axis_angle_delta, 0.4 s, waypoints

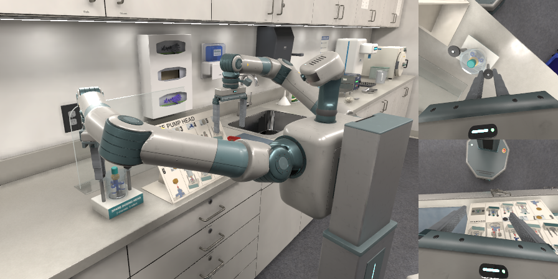R 435 79 235, 0 0 -100, 0 100 0, 128. L 494 607 153, 0 0 -100, -83 56 0, 27. Base. Camera -479 891 615, 75 -57 -34, -61 -79 0

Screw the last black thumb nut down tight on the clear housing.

right position: 0.0 0.0 0.0; rotation: -0.99 -0.12 0.11 0.1
left position: 0.1 0.0 0.0; rotation: 0.00 0.00 -1.00 62.4; gripper: 1.9
base: 0.0 0.0 0.0
